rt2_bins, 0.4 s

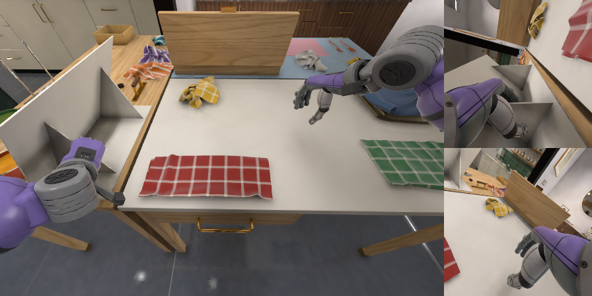R 561 -232 951, 8 3 -100, 94 34 9, 47, tips 14 16 125, 21 77 125, 4 78 126, -13 78 122. L 455 366 864, 24 66 -71, -96 4 -29, 36, tips 15 -22 124, 21 -72 125, 4 -72 125, -13 -73 122. Base. Head 0 50. Camera 180 0 1250, 64 0 -77, 0 -100 0

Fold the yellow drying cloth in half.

0 128 128 128 128 128 128 130 128 128 128 128 128 128 128 128 128 128 128 128 128 115 130 127 128 128 158 128 128 128 128 128 128 128 128 128 128 128 128 128 128 128 128 128
